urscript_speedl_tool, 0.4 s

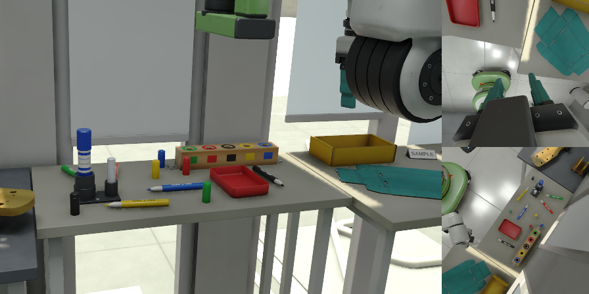R 282 190 990, 10 99 3, 73 -9 68, 56. Camera 420, 2 30 95, 100 -7 0

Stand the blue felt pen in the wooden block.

speedl(in_tool([0.166, -0.154, 0.077, -0.24, -0.15, -0.68]), a=5)
rq_move(156)
